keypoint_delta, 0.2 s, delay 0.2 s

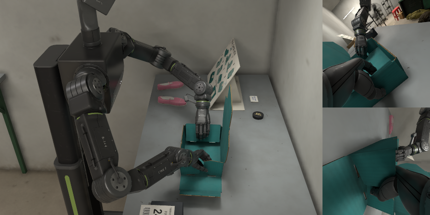R 133 960 1064, 67 74 -7, 10 0 99, 0, tips 13 33 104, 18 43 106, 3 42 103, -10 40 102, -24 40 92. L 127 946 1278, -1 100 -7, 13 7 99, 38, tips 13 -15 104, 18 -64 105, 4 -68 105, -10 -64 102, -23 -65 91. Base. Camera 990, -2 53 85, 100 5 0

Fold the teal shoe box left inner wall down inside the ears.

R500500500499501501499501501t508533480i497477488m502494497r501496498l501499500 L501512505496498478502502527t500486497i499509498m500506499r500505500l500504500 B500500500
